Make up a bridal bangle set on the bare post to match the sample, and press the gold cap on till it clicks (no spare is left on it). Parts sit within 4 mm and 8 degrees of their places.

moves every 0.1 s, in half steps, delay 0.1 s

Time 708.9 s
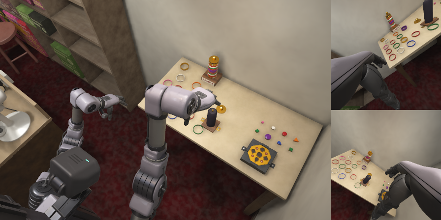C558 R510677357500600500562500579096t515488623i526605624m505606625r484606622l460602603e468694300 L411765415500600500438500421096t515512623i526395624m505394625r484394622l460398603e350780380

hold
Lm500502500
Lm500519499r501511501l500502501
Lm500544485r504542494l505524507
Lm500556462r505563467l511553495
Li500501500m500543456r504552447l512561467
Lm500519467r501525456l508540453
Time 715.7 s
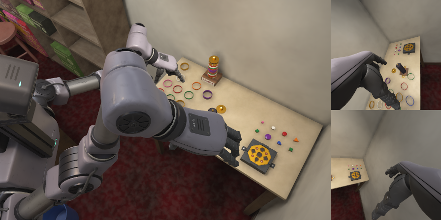C558 R506615298500600500600500502096t515488623i526605624m505606625r484606622l460602603e437632294 L488702411500600500400500498072t515512623i526395625m505456574r489460567l473462560e419718435

B504544430
B503541436
L500500500 B502537442
B502533447
B502529453
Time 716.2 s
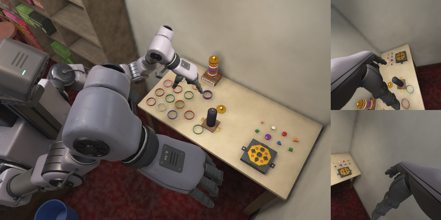C558 R496615284500600500597500478096t515488623i526605624m505606625r484606622l460602603e428632297 L506702398500600500403500522072t515512623i526395625m505456574r489460567l473462560e446718438

B501525460
B501521467
B500515476
B500510484
B500504493
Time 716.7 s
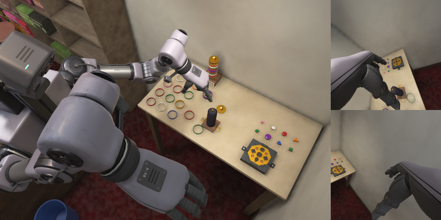C558 R490615278500600500594500466096t515488623i526605624m505606625r484606622l460602603e423632300 L514702390500600500406500534072t515512623i526395625m505456574r489460567l473462560e461718437

hold
hold
hold
hold
hold
L500500497
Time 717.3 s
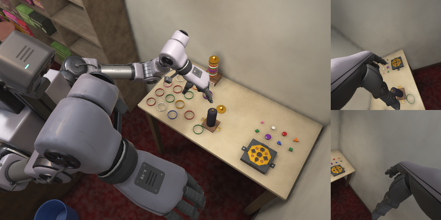C558 R489615278500600500594500465096t515488623i526605624m505606625r484606622l460602603e423632300 L514702389500600500406500535072t515512623i526395625m505456574r489460567l473462560e462718437

L500500494496498499500
L501500490490496499500
L502502486487496500500
L500500479482496500500
L499500473476494500500
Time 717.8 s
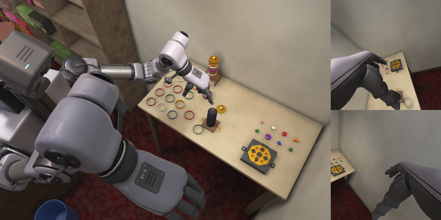C558 R489615278500600500594500465096t515488623i526605624m505606625r484606622l460602603e423632300 L515703386501600492406503533072t515512623i526395625m505456574r489460567l473462560e462719437

L498498469472492502500
L496498465466490503500
L494494461462490504500
L491492458457488508500
L488486456451488511500
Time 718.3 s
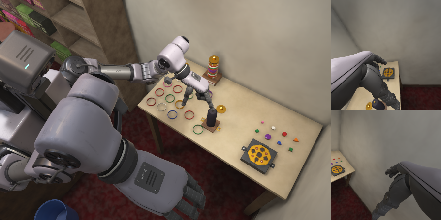C558 R489615278500600500594500465096t515488623i526605624m505606625r484606622l460602603e423632300 L513701376500593463403509523072t515512623i526395625m505456574r489460567l473462560e459722439

L485482456447488515500
L481476455443488520500
L478472455438488526500
L476466461434490530500
L475458468431490538500
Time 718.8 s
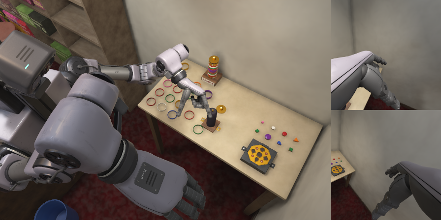C558 R489615278500600500594500465096t515488623i526605624m505606625r484606622l460602603e423632300 L508694362492561421400498509072t515512623i526395625m505456574r489460567l473462560e455727441

L472452474426490547500
L473446482423492553500
L477442493418496559500
L482442506418498564500
L487440518416500570500
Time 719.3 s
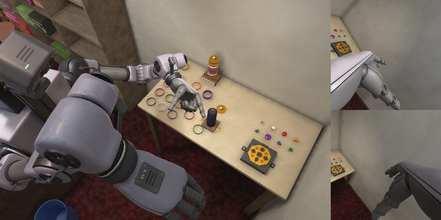C558 R489615278500600500594500465096t515488623i526605624m505606625r484606622l460602603e423632300 L501677357487489402410459517072t515512623i526395625m505456574r489460567l473462560e448732446

L494442532415504574500
L503446545411508579500
L513452556407512584500
L522464566404516587500
L530478576402520590500
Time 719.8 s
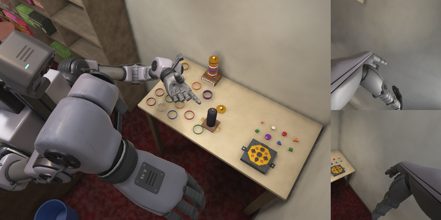C558 R489615278500600500594500465096t515488623i526605624m505606625r484606622l460602603e423632300 L503659369519421442455441567072t515512623i526395625m505456574r489460567l473462560e440737451

L536494581402520587500
L540510585400520586500
L543528587396522584500
L543546585394520580500
L543562582394516578500e465520507
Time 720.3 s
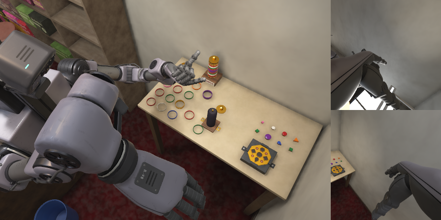C558 R489615278500600500594500465096t515488623i526605624m505606625r484606622l460602603e423632300 L516662394578438505499507600072t515512623i526395625m505456574r489460567l473462560e430741456

L539578581391514575500
L533592576392510571500
L525600569394504565500
L517604563397498562500
L510608559399490559500
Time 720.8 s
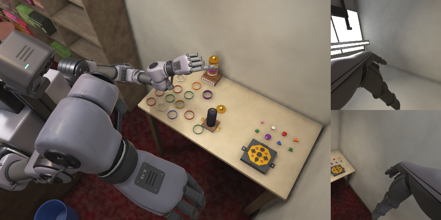C558 R489615278500600500594500465096t515488623i526605624m505606625r484606622l460602603e423632300 L526688415597517519476583550072t515512623i526395625m505456574r489460567l473462560e421743460

L500610552403484554500
L492606546410478549500
L485602542417472547500
L479594537425468544500
L474586533435466539500
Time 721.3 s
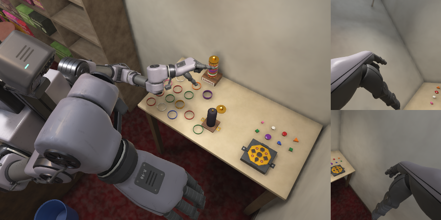C558 R489615278500600500594500465096t515488623i526605624m505606625r484606622l460602603e423632300 L524718427574567496435570470072t515512623i526395625m505456574r489460567l473462560e414744462

L470578529443464535500
L468570525453466533500
L466562521461466530500
L466552518467468527500
L467544517472470523500
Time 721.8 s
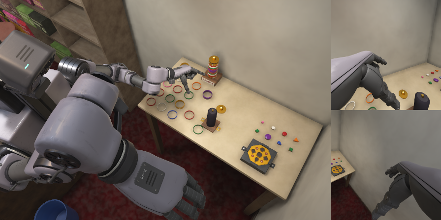C558 R489615278500600500594500465096t515488623i526605624m505606625r484606622l460602603e423632300 L514738433555581481438525426072t515512623i526395625m505456574r489460567l473462560e411745463

L469538515476472522500
L472532511482478518500
L475526508487482515500
L479520509491484513500
L485514505494488510500
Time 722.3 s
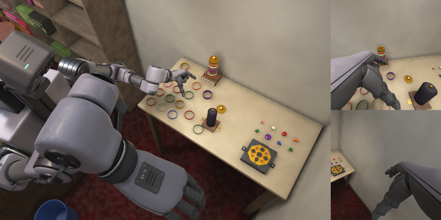C558 R489615278500600500594500465096t515488623i526605624m505606625r484606622l460602603e423632300 L506748436546586476454500411072t515512623i526395625m505456574r489460567l473462560e410744465

L492510503495492506500
L496504502
hold
hold
L500500500
hold
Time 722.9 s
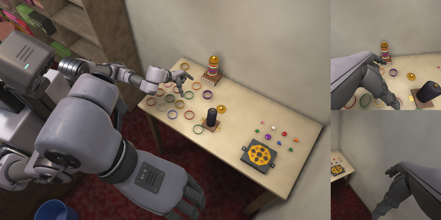C558 R489615278500600500594500465096t515488623i526605624m505606625r484606622l460602603e423632300 L504749437544587476458496409072t515512623i526395625m505456574r489460567l473462560e410744465

L499506502t500497501i500503501
L493518505t500494501i499506501
L487534510t500491501i499509501
L483550514500506500500t500490500i499510500
L480562517500510500500t500490500i499510500
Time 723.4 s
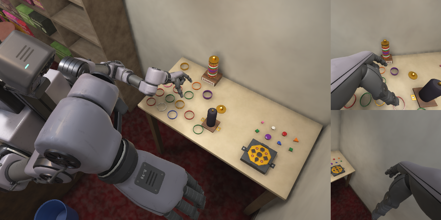C558 R489615278500600500594500465096t515488623i526605624m505606625r484606622l460602603e423632300 L503755438544587476458496409060t515505624i525403626m505456574r489460567l473462560e407743467

L477574520500514500500t500494500i500504500
L476578519500516500500t500484501i499514501m500500499r500499498l500500499
L476580519500516500500t500497500i500501500m500500501r500500499l500501500
L477582520499516502500t500499500m500500501
L479584519499516502500t500487499i499512499m500500499r500500499l500500499
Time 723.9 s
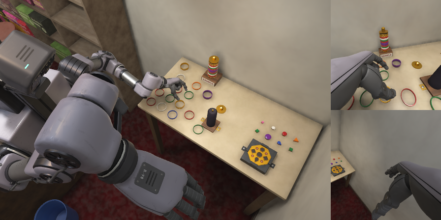C558 R489615278500600500594500465096t515488623i526605624m505606625r484606622l460602603e423632300 L496775443540587470446496416041t515491625i524415626m505456574r489460565l473463559e394734478

L481580516500514500500t500501500i500499500m500501500r500500501l500499500
L484572513500512500500t500499500i500501500m500501500
L489558509500510500500t500507500i501494500m500500501r500500501l500500501
L495540506t500504500i500498500
L499526502
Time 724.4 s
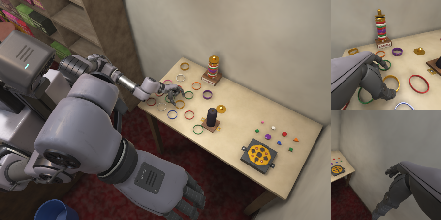C558 R489615278500600500594500465096t515488623i526605624m505606625r484606622l460602603e423632300 L492794446536587466437496423040t515491625i524415626m505457574r489460566l473462560e385737476

hold
hold
hold
hold
L501514498
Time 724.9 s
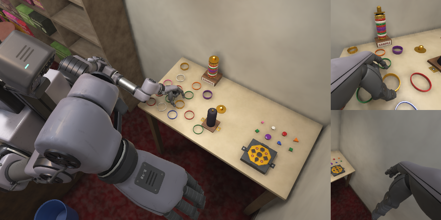C558 R489615278500600500594500465096t515488623i526605624m505606625r484606622l460602603e423632300 L492796446536587466437496423043t515493625i524414626m505456574r489460566l473462560e384740473

L503528497
L503530497
L500524500
L499516502
L500510500
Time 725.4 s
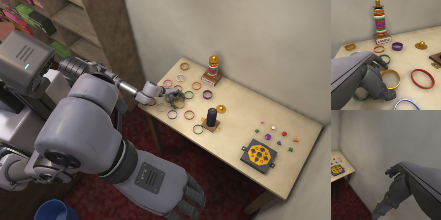C558 R489615278500600500594500465096t515488623i526605624m505606625r484606622l460602603e423632300 L492802446536587466437496423043t515493625i524414626m505456574r489460566l473462560e383744468

hold
L500504500
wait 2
Lt500492500i500506500m500500498r500500499l500500499
Lt500486499i499512499m500500497r500500497l500500497
L501500498t500485499i499512499m500500497
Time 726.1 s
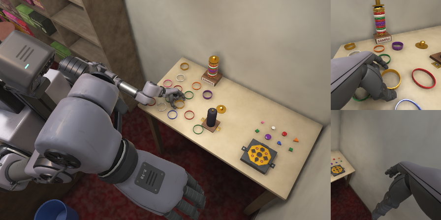C558 R489615278500600500594500465096t515488623i526605624m505606625r484606622l460602603e423632300 L493803446536587466437495423043t516494625i524415626m505456574r489460566l473462560e382744468

L504490495t500485499i499511499m500500497r500500497
L515472489i499510499m500500497r500500497l500500498
L528452479m500500497l500500498
L539438470i499511498m500500497r500500497l500500498
L547430461t502489499m500500497r500499497l500500498
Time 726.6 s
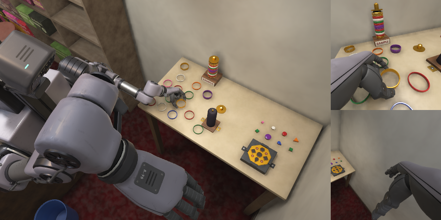C558 R489615278500600500594500465096t515488623i526605624m505606625r484606622l460602603e423632300 L496797444536587466437496423035t514488625i524419626m505456569r489460561l473462556e385745468

L551428456
L553430456m500500497r500499497l500499498
L555430455
L556432453
L557434452t503488499m500499498r500499499l500499498
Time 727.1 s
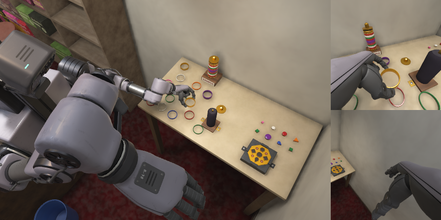C558 R489615278500600500594500465096t515488623i526605624m505606625r484606622l460602603e423632300 L509778433536587466437496423035t515488625i524420625m505456565r488459557l473462553e400751458

L557436452
L560440451
L561444450
L560454449
L557468452
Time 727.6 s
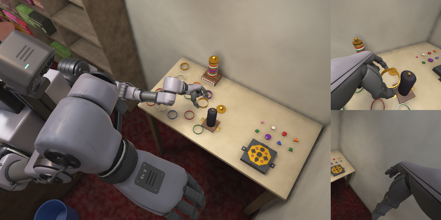C558 R489615278500600500594500465096t515488623i526605624m505606625r484606622l460602603e423632300 L525762420536587466437495423036t516488625i524420625m505455563r488458556l472461551e420756436

L545490463
L528508477
L513518488
L505520497
L503512500
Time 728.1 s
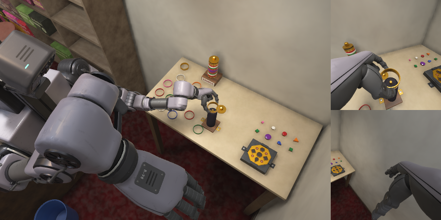C558 R489615278500600500594500465096t515488623i526605624m505606625r484606622l460602603e423632300 L535760411535587466437495423036t516488625i524420625m505455563r488458556l472461551e430754421

hold
hold
hold
L497506497
L495514496
L495524496
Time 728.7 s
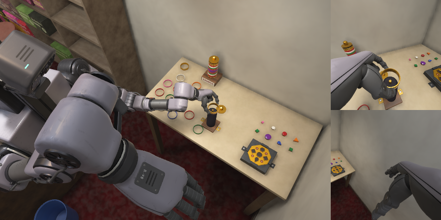C558 R489615278500600500594500465096t515488623i526605624m505606625r484606622l460602603e423632300 L535762411536587466437496423036t516488625i524420625m505455563r488458556l472461551e429755421

L497532500
L499544502
L500554500
L500570500
L500584500
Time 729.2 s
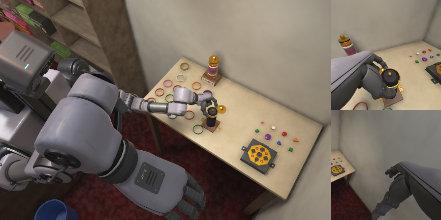C558 R489615278500600500594500465096t515488623i526605624m505606625r484606622l460602603e423632300 L535772410536587466437496423036t516488625i524420625m505455563r488458556l472461551e425757420

L499590502
L497588500
L498574499
L500556500
L500536500
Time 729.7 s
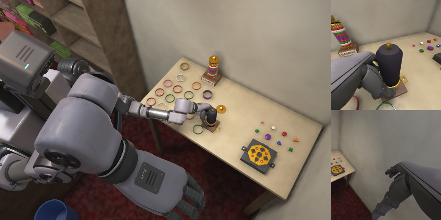C558 R489615278500600500594500465096t515488623i526605624m505606625r484606622l460602603e423632300 L534794410536587466437496423035t516488625i524419625m505455563r488458556l472461551e420759419

L500520500
L500508500
L500502500
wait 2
Lt500494500i499506500
Lt499500500i500501500
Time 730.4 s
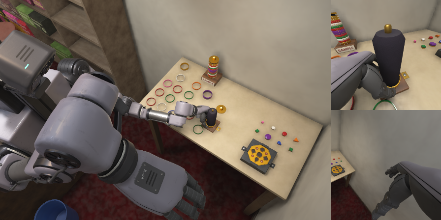C558 R489615278500600500594500465096t515488623i526605624m505606625r484606622l460602603e423632300 L534799410536587466437495423036t516488625i524419625m505455563r488458556l472461551e420759418

Lt500501500i500499500
Lt500501500
Lt500501500i500499500
Lt500502500i500499500
Lt500505500i500496500
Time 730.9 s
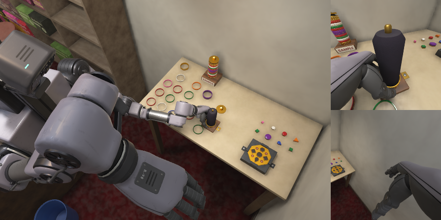C558 R489615278500600500594500465096t515488623i526605624m505606625r484606622l460602603e423632300 L534799410536587466437496423038t516490625i524417626m505455563r488458556l472461551e420759418

Lt500504500
Lm500501502r500501502l500501502
Lt499501500m500501506r500501505l500501504
L495498503m500502507r500502506l501502505
L485494511m500501507r500502506l500501505
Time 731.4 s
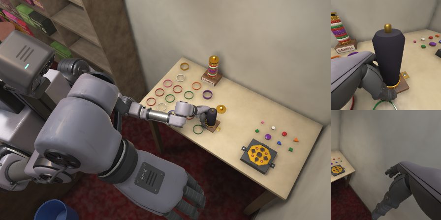C558 R489615278500600500594500465096t515488623i526605624m505606625r484606622l460602603e423632300 L534799410536587466437496423044t516494625i524414626m505456567r488459559l473462554e420759418

L470490522m500500505r500501505l500500504
L455486530m500499504l500500503
L442484537l500500502
L435484539r500500501
L431484541r500500501
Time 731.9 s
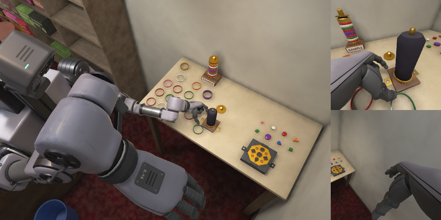C558 R489615278500600500594500465096t515488623i526605624m505606625r484606622l460602603e423632300 L523796417536587466437496422044t515494625i524414626m505456574r489460565l473463559e411761427

L428488541
L435494536
L451502526
L470506516
L485510508
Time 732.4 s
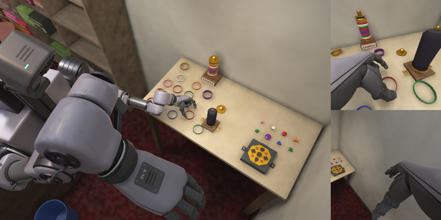C558 R489615278500600500594500465096t515488623i526605624m505606625r484606622l460602603e423632300 L507794426536587466437496422044t515494625i524414626m505456574r489460566l473463559e395759443

L495508503
hold
hold
L500500500
hold
L500508500
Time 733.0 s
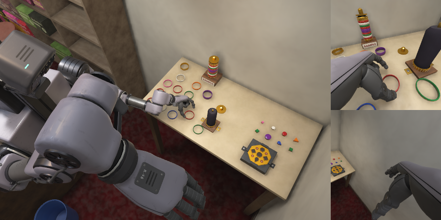C558 R489615278500600500594500465096t515488623i526605624m505606625r484606622l460602603e423632300 L506796427536587466437496423044t515494625i524414626m505456574r489460566l473463559e393758444

L500522500
L498530499
L498528499
L500522500
L500514500
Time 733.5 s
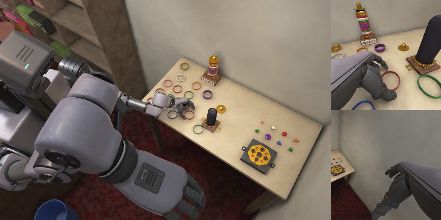C558 R489615278500600500594500465096t515488623i526605624m505606625r484606622l460602603e423632300 L506801427536587466437496423044t515494625i524414626m505456574r489460566l473463559e392759442

L499506502
hold
L500502500
hold
Lt498499499
Lt499499500i500504500
Lt499495500i499507500
Lt499492500i499510500
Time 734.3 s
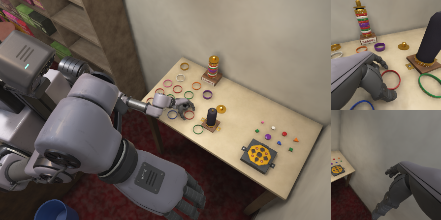C558 R489615278500600500594500465096t515488623i526605624m505606625r484606622l460602603e423632300 L506803427536587466437495423044t516494624i524414626m505456574r489460566l473463559e392759442

Lt499489500i499505500
Lt499490500i499505500
Lt500498500
Lt500495500i500509499m500500497r500500498l500500498
Lt500491499i499512498r500500497
L500492500m500500497l500500497
